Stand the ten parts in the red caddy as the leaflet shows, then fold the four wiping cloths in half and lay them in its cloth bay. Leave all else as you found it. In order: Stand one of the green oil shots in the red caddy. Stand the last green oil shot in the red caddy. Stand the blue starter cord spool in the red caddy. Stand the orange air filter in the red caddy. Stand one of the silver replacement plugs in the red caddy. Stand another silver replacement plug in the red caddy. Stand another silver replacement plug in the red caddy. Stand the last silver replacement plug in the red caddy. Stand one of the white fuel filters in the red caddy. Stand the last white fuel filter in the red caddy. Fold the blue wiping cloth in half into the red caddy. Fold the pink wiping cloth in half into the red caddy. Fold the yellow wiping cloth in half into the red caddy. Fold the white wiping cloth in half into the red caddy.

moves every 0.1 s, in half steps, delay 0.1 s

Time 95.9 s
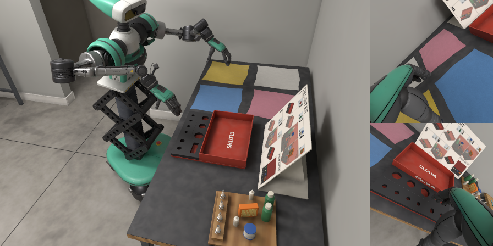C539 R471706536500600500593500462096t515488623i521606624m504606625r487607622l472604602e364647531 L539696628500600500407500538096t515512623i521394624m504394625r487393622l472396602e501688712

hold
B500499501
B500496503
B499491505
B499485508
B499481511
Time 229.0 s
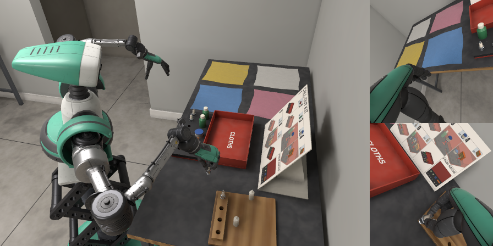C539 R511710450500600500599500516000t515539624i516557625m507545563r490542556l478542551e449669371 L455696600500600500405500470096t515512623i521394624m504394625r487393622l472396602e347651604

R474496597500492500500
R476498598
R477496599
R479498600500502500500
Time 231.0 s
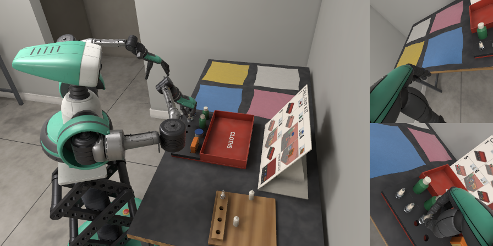C539 R495723539500600500599500516000t515539624i516557625m507545563r490542556l478542551e481676450 L455696600500600500405500470096t515512623i521394624m504394625r487393622l472396602e347651604

R498512499t505530485r500501499
R500504500
hold
hold
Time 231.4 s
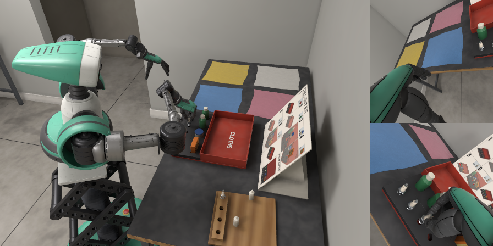C539 R495725539500600500599500516000t516539624i516557625m507545563r490543556l478542551e481677450 L455696600500600500405500470096t515512623i521394624m504394625r487393622l472396602e347651604

hold
hold
R498500499501500496500t504523489i505477489m500500499
R494502498500500490500t503515494i503485494r499501499l500500499
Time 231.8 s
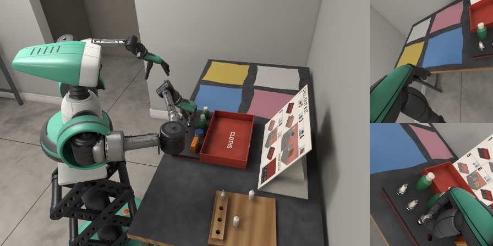C539 R495725539500600500599500516000t516539624i516557625m507545563r490543555l478542551e481677450 L455696600500600500405500470096t515512623i521394624m504394625r487393622l472396602e347651604

R491502499498500489500t502513495i502487495r499501500
hold
R498502499
R501504498
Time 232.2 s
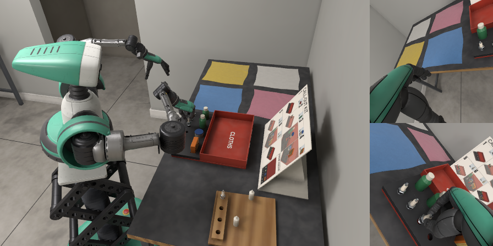C539 R494726539506600499599494516000t517538624i516557625m507545562r489544555l478542550e481676450 L455696600500600500405500470096t515512623i521394624m504394625r487393622l472396602e347651604

R501506498
R500506500
R500508500
R500508500
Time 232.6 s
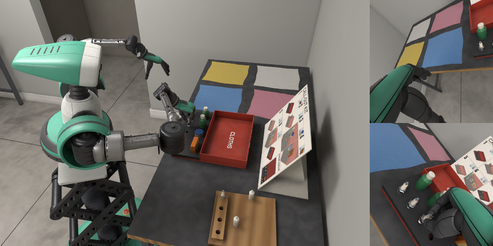C539 R494727539506600499599494516000t516538624i516557625m507545562r489544555l478542550e481677450 L455696600500600500405500470096t515512623i521394624m504394625r487393622l472396602e347651604

R500508500
R500508500t502517494i503484494l501500501
R500498500t502521491i504480491
Rt502522491i504479491
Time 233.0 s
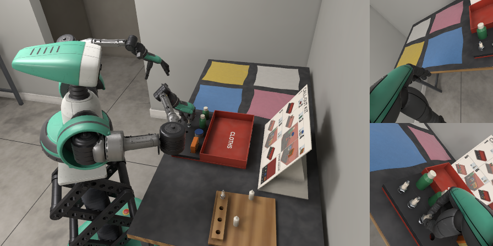C539 R494728539506600499599494516000t516539624i516557625m507545562r489544556l478542550e481678450 L455696600500600500405500470096t515512623i521394624m504394625r487393622l472396602e347651604

hold
hold
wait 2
R500498500t503526488i505475487
R498504499t504529486i506472485
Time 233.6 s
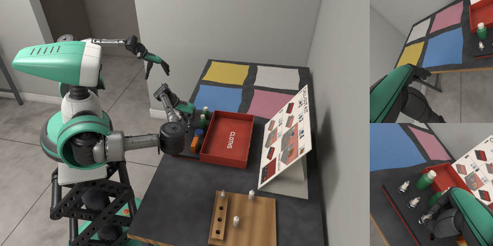C539 R494728539506600499599495516000t516539624i516557625m507545562r489544556l478542551e481678450 L455696600500600500405500470096t515512623i521394624m504394625r487393622l472396602e347651604

R498510499t504530485i506470484
R498514499
R500516500
hold
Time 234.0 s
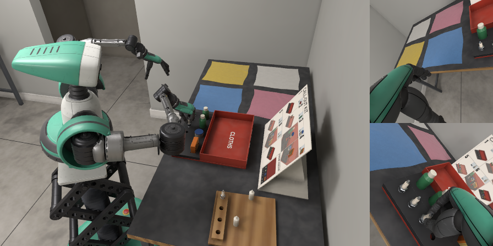C539 R494729539506600500599494516000t516540624i516556625m507545562r489544556l478542551e481679450 L455696600500600500405500470096t515512623i521394624m504394625r487393622l472396602e347651604

R500510500
hold
R498512499
R498514499
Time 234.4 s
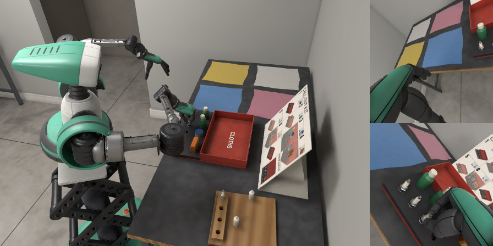C539 R494730539506600500599494516000t516540623i516556625m507545562r489544556l478542551e481679450 L455696600500600500405500470096t515512623i521394624m504394625r487393622l472396602e347651604

hold
R499514502
R499514502
hold
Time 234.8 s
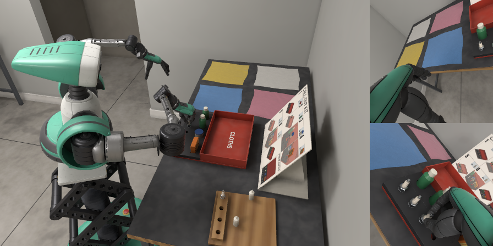C539 R494730539506600500599494516000t516540623i516556625m507545562r489544556l478542551e481679450 L455696600500600500405500470096t515512623i521394624m504394625r487393622l472396602e347651604

R499516502
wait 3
R500504503
R499504502
R499502502
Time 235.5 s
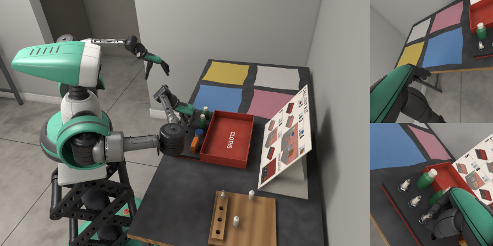C539 R494729539506600500599494516000t516540623i516556625m507545562r489544556l478542551e481679450 L455696600500600500405500470096t515512623i521394624m504394625r487393622l472396602e347652604

R497500500
hold
R499500502
Rt502522490i504476489
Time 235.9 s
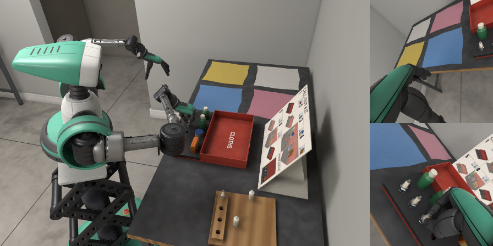C539 R494729539506600499599494516000t516540623i516556625m507545562r489544556l478542551e481679450 L455696600500600500405500470096t515512623i521394624m504394625r487393622l472396602e347651604

Rt502523489i505476488
Rt501516494i503482493
Rt501519493i503480491
Rt501512496i502487495
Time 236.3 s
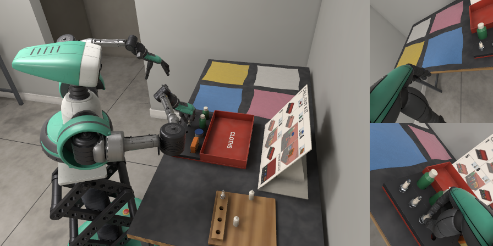C539 R494729539506600499599494516000t516539624i518557625m507545562r489544556l478542551e481679451 L455696600500600500405500470096t515512623i521394624m504394625r487393622l472396602e347651604

Rt500504498i499495498
Rt500500499i498500500
Rt500499500i499501500
Rt500499500i499501500
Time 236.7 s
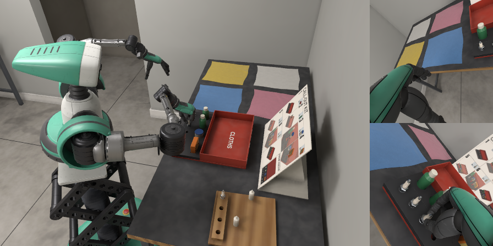C539 R494729539506600499599495516000t516537624i516559626m507545562r489544556l478542551e481679451 L455696600500600500405500470096t515512623i521394624m504394625r487393622l472396602e347651604

Rt500498500i499502499
Rt500493500i499505500m500500502r500499501l500499501
Rt500490500i499510499m500497504r500498505
Ri500507500m500500505r500499504l501498505
Rm500498505r500498506l501499503
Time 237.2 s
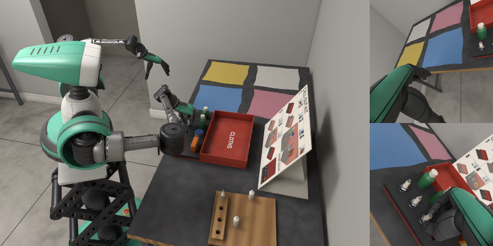C539 R494730539506600499599495516010t515530624i515566625m507543565r490542559l478541552e481679451 L455696600500600500405500470096t515512623i521394624m504394625r487393622l472396602e347651604

Rt500498501i500500501m500500506r500500504l501499506
Rr500500502l500499504
Rm500501504r500500502l500499504
Rm500500502
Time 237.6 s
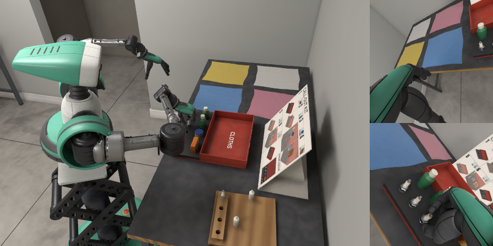C539 R494729539506600499599495516014t515526625i515568626m507543571r490542563l478539558e481679450 L455696600500600500405500470096t515512623i521394624m504394625r487393622l472396602e347651604

Rm499500502
R498498499r500499501
R498490499
R500480500m500501501r500499501
R500462500
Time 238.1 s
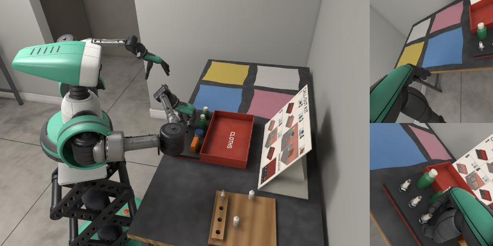C539 R494728539506600499599494516014t515526625i515568626m506543573r490540565l478539559e481678450 L455696600500600500405500470096t515512623i521394624m504394625r487393622l472396602e347651604

R500444497
R502426490
R504422476e507462480
R509444445500500503500e511472449
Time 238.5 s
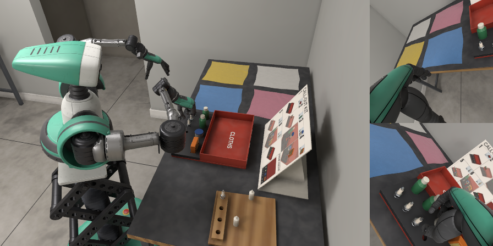C539 R494714537506600500599494516014t515526625i515568626m506544574r490540566l478539559e482672448 L455696600500600500405500470096t515512623i521394624m504394625r487393622l472396602e347651604

R514476414e512490416
R518496398e507502400
R520498394500502503500e499502397
R517498395e491502394
